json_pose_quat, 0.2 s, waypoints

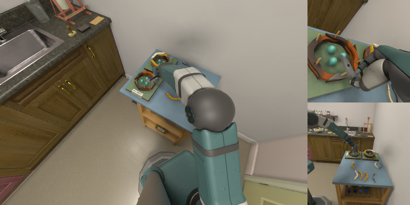R 219 668 101, 2 0 -100, 22 98 0, 4, tips 16 33 125, 16 60 125, 6 44 69. Base. Head 62 63. Camera -30 229 740, 21 40 -89, 88 -47 0
{"arm": {"position": [0.219, 0.668, 0.101], "rotation": [0.011, 0.112, 0.994, -0.001], "gripper": 0.004, "thumb": [0.016, 0.033, 0.125], "index": [0.016, 0.060, 0.125], "middle": [0.006, 0.044, 0.069]}, "base": [0.000, 0.000, 0.000], "head": [1.083, 1.100]}

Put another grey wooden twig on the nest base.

{"arm": {"position": [0.205, 0.666, 0.116], "rotation": [0.013, 0.099, 0.995, -0.001], "gripper": 0.000, "thumb": [0.016, 0.037, 0.124], "index": [0.016, 0.057, 0.125], "middle": [0.006, 0.044, 0.070]}}
